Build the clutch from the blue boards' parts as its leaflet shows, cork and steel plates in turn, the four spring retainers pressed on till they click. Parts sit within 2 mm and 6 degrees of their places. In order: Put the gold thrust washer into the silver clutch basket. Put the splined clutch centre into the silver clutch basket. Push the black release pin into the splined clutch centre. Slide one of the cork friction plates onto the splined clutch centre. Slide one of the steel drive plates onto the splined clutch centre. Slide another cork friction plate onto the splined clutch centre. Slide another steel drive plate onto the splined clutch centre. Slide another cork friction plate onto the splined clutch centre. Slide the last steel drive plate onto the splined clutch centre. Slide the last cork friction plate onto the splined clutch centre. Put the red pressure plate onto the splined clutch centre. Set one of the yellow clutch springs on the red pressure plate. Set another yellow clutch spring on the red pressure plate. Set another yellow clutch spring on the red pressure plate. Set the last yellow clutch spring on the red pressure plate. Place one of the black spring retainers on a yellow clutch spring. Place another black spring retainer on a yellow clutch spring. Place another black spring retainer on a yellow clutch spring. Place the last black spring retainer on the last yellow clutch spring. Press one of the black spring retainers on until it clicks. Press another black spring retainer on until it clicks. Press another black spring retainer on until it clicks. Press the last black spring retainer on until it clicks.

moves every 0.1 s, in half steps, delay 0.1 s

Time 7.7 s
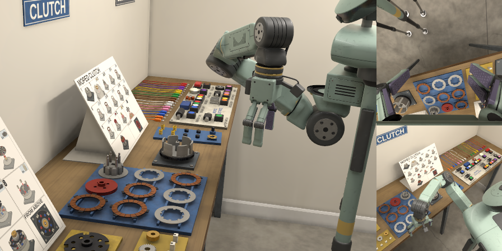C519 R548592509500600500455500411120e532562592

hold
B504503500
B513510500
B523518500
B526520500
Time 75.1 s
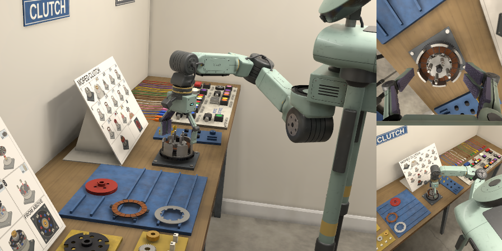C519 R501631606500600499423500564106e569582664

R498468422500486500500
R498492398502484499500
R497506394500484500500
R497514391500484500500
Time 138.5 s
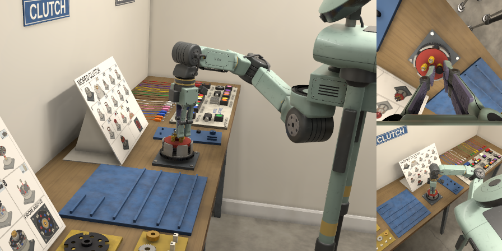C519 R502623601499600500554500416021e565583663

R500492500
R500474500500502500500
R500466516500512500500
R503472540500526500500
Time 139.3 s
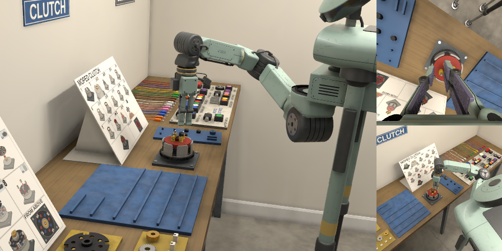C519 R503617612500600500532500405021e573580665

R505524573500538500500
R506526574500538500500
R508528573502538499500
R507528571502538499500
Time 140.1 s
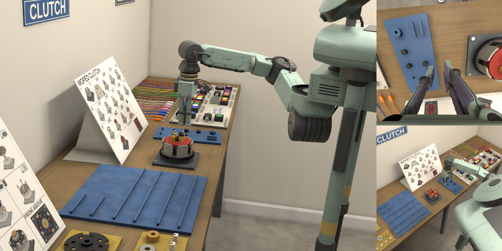C519 R506628644500600500475500403021e591586670

R505524551500528500500
R504522529502516499500
R501516513503508500500
R500508503
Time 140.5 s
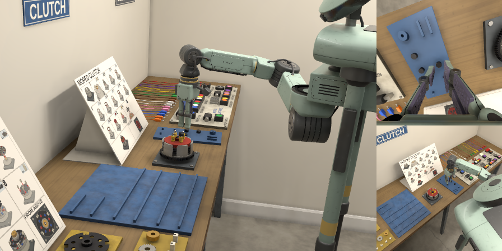C519 R507634655500600500456500410021e595588671

hold
R500500500500500500500
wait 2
R499510498500500500503
R497522500
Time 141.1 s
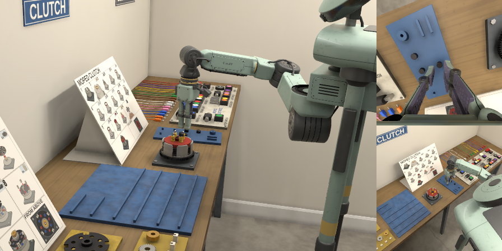C519 R507635655500600500455500411021e595588671

R498532501
R498534501
R500530500
R500520500
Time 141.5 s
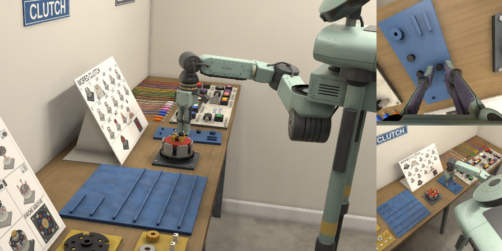C519 R507641655500600500455500411024e595591671

hold
hold
R500500500
hold
R500500500500500500489
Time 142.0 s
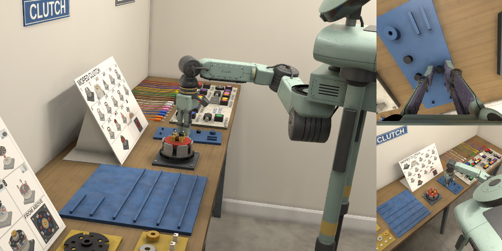C519 R507644655500600500455500411024e595593671

hold
hold
hold
R500498500
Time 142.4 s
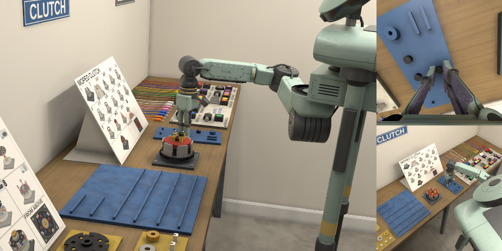C519 R507644655500600500455500411015e595593671

R500486497500502500500
R498472489500504500497
R494460468500510500500
R488452447500518500500
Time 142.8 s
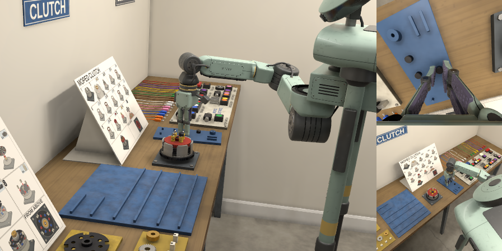C519 R507640653500600500453500412015e595591671

R485450431500522500500
R484448418500524500500e463452485
R483450414499526498500
R480450414499526498500
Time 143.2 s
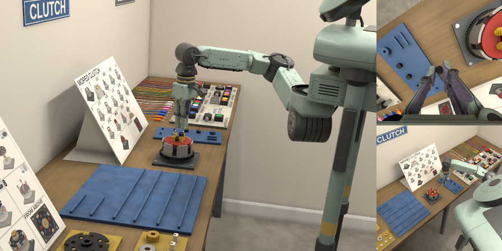C519 R503629638500600501439501421014e588583669

R482454412500524500500
R483458411498524501500
R482470409498524501500
R482484412499524498500e444480475
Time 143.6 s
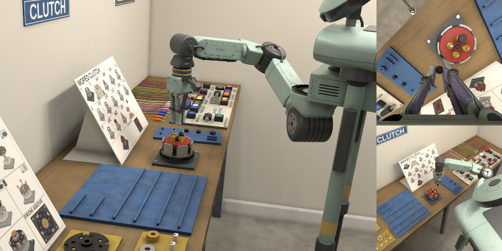C519 R500619618500600501425500434014e578573664

R484496427499520498500e446504484
R487502440498516501500e456506486
R493508464e475504493
R497512481500504500500
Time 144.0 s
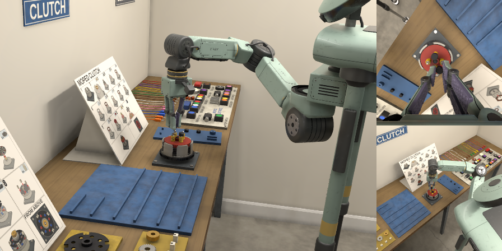C519 R496618603500600501417500445014e567571659

hold
hold
R498500501498500501500
hold
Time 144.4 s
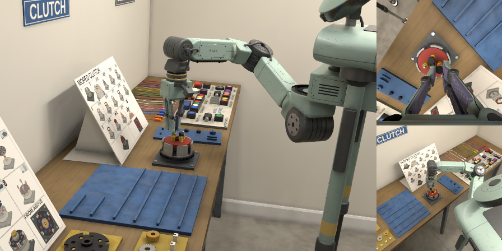C519 R496620602500600501416500446014e565571658

R500500500
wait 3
R500508500
R500516500
R500518500
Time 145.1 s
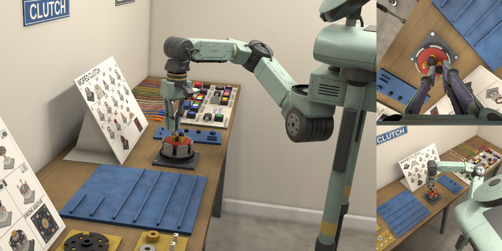C519 R496620602500600500416500446014e565571659

R500514500
hold
hold
hold
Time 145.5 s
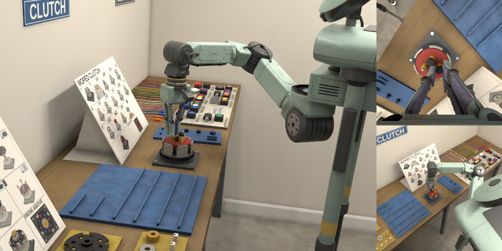C519 R496623602500600500416500446014e565573659

R500500500500500500506
hold
hold
hold
R500492500
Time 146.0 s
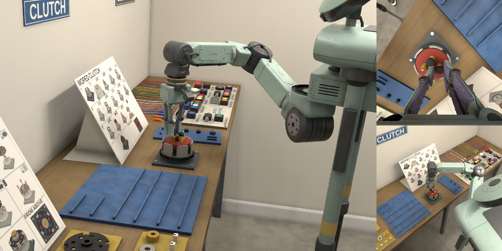C519 R496623602500600500416500446021e565573659

R500476500500502500500
R503470516500510500500
R510476545500520500500
R514490570500530500500
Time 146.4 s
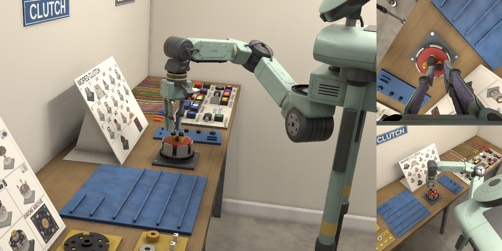C519 R496619603500600500414500449021e566571659

R517508586500534500500
R518522593500536500500
R516526592500536500500
R518526593502536499500
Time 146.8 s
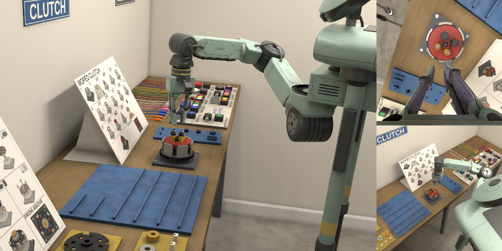C519 R500620621499600500404500471021e578572664

R516526595502536499500
R518526596500536500500
R516524592500534500500
R518524593502536499500
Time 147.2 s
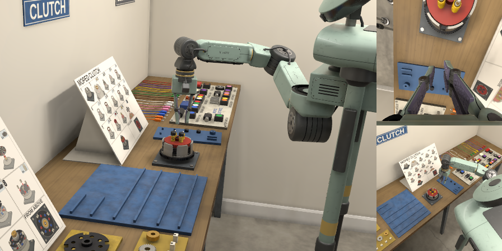C519 R503626641500600500400500498021e589576667

R518524593502536499500e534504502
R516522582500532500500
R512520569501526502500
R510518547501518502500
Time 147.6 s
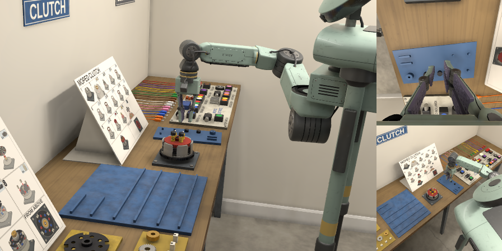C519 R507631661500600499403501524021e597578668

R507518529503512500500
R502514511
hold
R498502501500500500500
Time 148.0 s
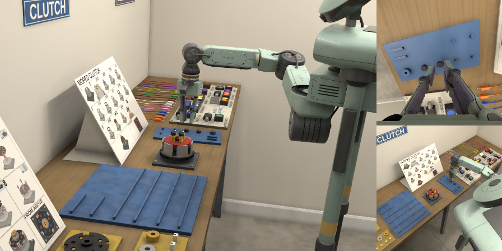C519 R509635668500600500406500533021e599580668

R500500500
hold
hold
hold
R500512500500500500503
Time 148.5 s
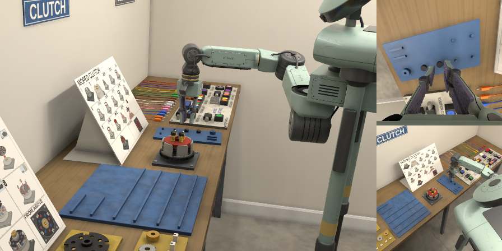C519 R509635668500600500406500533021e599580668

R500524500
R500534500
R500534500
R500528500
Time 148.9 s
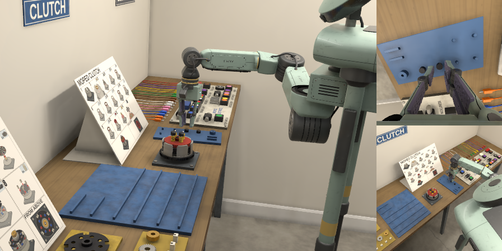C519 R509638668500600500406500533024e599582669

R500520500
hold
hold
R500500500
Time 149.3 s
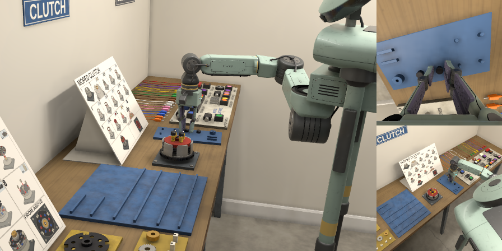C519 R509644668500600500406500533024e599584670

hold
R500500500500500500489
hold
hold
hold
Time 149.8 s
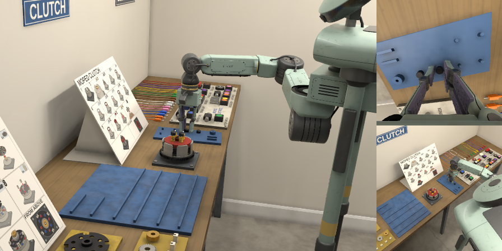C519 R509644668500600500406500533017e599584670

R500498500
R499486496500502500500
R497470487500506500497
R493460461500514500500
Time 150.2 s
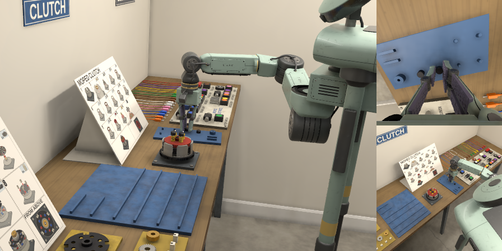C519 R508642668500600500406500534015e599583669

R487456434500522500500
R484458415500526500500
R482458407500528500500
R482460404499530498500e462486493
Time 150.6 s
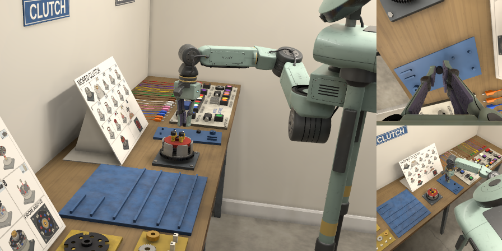C519 R506632653500600501413500550015e595576667

R481460402497530500500e455494494
R482460404497530500500e454480487
R482458404500530500500e448486487
R482462404500530500500e444488485
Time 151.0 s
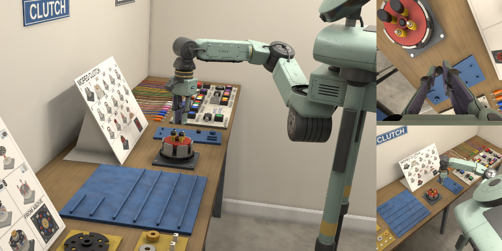C519 R502624634500600500425500566015e587572665

R482470407499530498500e440492483
R486482420499524498500e443502486
R487494434498520501500e455504488
R491506460498512501500e476498491
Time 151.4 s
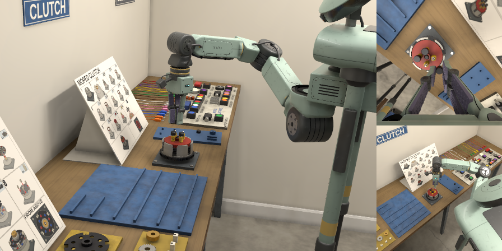C519 R498618613501600500441500581015e574570661

R496512480500506500500e488500495
R498510491e494502500
Re501500502
hold
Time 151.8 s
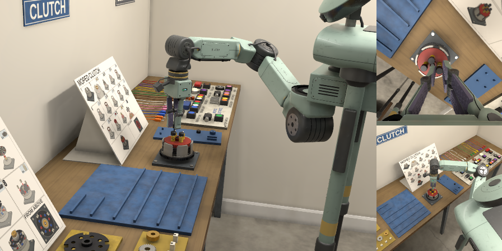C519 R497620608500600501445500584015e570570660

hold
hold
R500508500
R500516500
R500518500
